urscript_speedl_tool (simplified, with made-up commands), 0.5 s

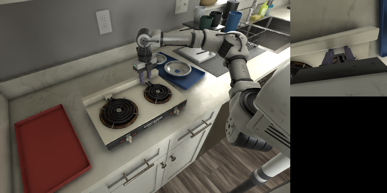R -6 503 652, 0 100 0, 82 0 57, 33. Base. Camera 585, -1 69 72, 100 1 0

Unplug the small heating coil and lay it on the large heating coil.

speedl(in_tool([-0.015, -0.002, -0.008, 0.00, 0.00, 0.00]), a=5)
rq_move(255)
set_base([0.000, 0.000, 0.000])
